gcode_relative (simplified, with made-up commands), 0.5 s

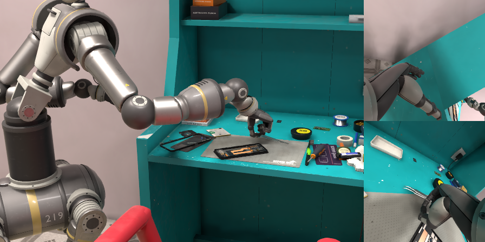R 665 -470 767, 0 0 -100, 100 7 0, 0, tips 15 34 90, 16 44 92, 5 36 58, -9 34 51, -18 34 47. L 411 -43 828, 37 -93 4, -85 -32 43, 81, tips 13 10 103, 18 -89 104, 3 -89 105, -11 -90 102, -24 -88 86. Camera -230 -1834 1407, 39 86 -34, 90 -43 -3

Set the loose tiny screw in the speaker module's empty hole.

T1 G91 G1 X-60.5 Y39.7 Z7.5 A-0.2 B-0.3 C26.5 S0.0
T1 M100 (middle) 0.1 0.1 -1.2
T1 M100 (little) -0.4 0.0 -1.0
